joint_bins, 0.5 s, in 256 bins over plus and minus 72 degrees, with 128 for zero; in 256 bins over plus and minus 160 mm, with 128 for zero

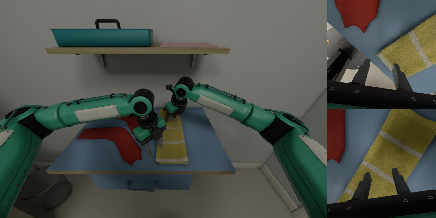R joints 84 26 -73 96 78 -88 27, 639 -40 900, 24 21 -95, 65 -76 -1, 45. L joints 90 29 -79 118 100 -91 -49, 443 31 899, -8 -16 -98, 66 -75 7, 48. Torso joints 474. Base. Head 0 33. Camera 145 0 1285, 83 0 -55, 0 -100 0

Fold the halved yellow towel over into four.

123 150 134 163 146 131 92 116 126 136 129 133 127 140 175 122 128 128 128 128 128 128
